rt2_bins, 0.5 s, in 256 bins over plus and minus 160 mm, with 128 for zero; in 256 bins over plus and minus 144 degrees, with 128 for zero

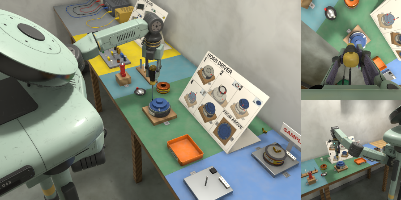R 703 217 230, 1 1 -100, 53 -85 0, 31. Base. Camera -5 -594 924, 51 60 -62, 76 -65 0

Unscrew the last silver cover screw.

0 129 129 128 128 128 185 255 128 128 128
